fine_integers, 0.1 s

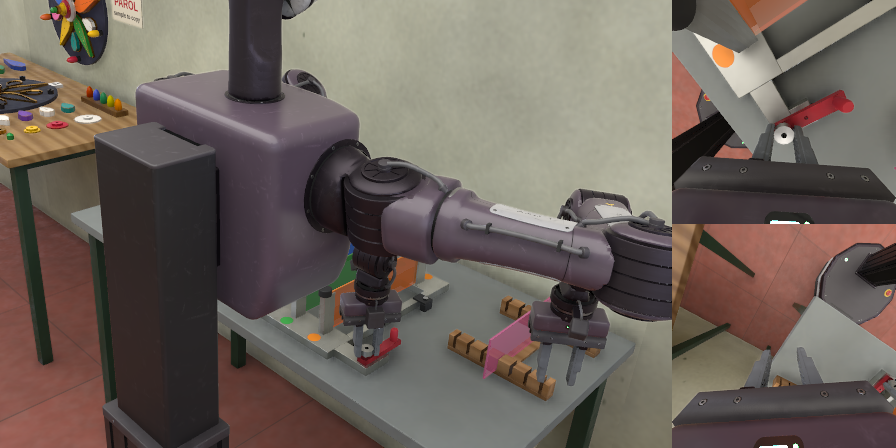R 384 -361 183, 0 0 -100, -59 80 0, 36. L 358 9 47, 0 0 -100, 83 -56 0, 26. Base. Camera -574 -731 891, 67 60 -44, 69 -72 6
38442,-36120,18256,-9825,29826,35,3592,35808,867,4706,27767,14682,-15,2565,0,0,0

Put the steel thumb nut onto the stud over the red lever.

38448,-36118,18254,-9826,29830,33,3592,35790,857,4656,30338,8194,-24,0,8,10,1
